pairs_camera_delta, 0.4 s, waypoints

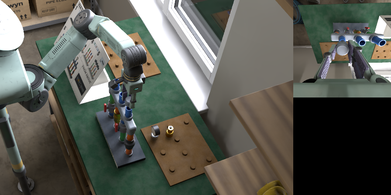R -63 11 1655, -8 60 79, -38 -75 54, 33. Base. Camera 2431, 8 -61 -79

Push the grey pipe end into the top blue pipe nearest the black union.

position x=-2 y=+18 z=+24 rotation rx=+0.0 ry=-0.2 rz=-0.4 grip=-33 | base forward=+0 left=+0 turn_left=+0.0
